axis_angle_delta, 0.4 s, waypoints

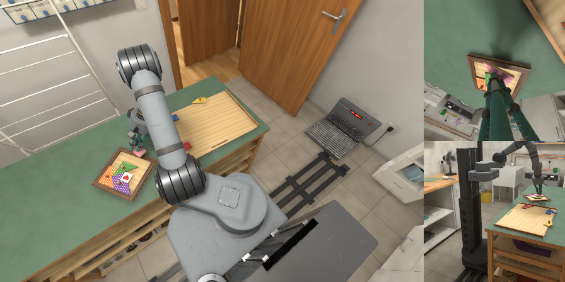R 562 173 100, 7 49 -87, -11 -86 -49, 17. Base. Camera -3 130 840, 45 -30 -84, -56 -83 0

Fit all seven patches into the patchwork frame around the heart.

position: -0.9 3.8 -1.7; rotation: 0.17 0.01 0.98 17.4; gripper: 1.3
base: 0.0 0.0 0.0
